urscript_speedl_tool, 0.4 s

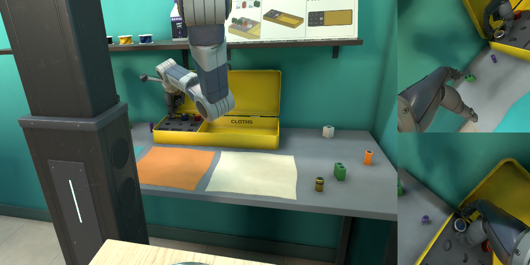R -139 397 1168, -7 100 4, 12 -3 99, 44, tips 15 18 124, 24 76 126, 6 77 126, -10 40 66, -22 39 59. L -396 363 1144, 0 100 0, -51 0 -86, 96, tips 15 12 123, 21 -106 124, 4 -106 125, -13 -107 122, -28 -104 102. Base. Camera 480, -2 39 92, 100 6 0

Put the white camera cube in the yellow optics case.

speedl(in_tool([-0.081, -0.122, -0.051, -0.06, -0.08, 0.15]), a=5) # right
rq_move(136) # right
set_thumb([0.000, 0.000, 0.000]) # right
set_index([0.000, 0.002, 0.000]) # right
set_middle([0.000, 0.000, 0.000]) # right
set_ring([0.000, 0.000, 0.000]) # right
set_little([0.000, 0.000, 0.000]) # right
speedl(in_tool([0.000, 0.000, 0.000, 0.00, 0.00, 0.00]), a=5) # left
rq_move(0) # left
set_thumb([0.000, 0.000, 0.000]) # left
set_index([0.000, 0.000, 0.000]) # left
set_middle([0.000, 0.000, 0.000]) # left
set_ring([0.000, 0.000, 0.000]) # left
set_little([0.000, 0.000, 0.000]) # left
set_base([0.000, 0.000, 0.000])
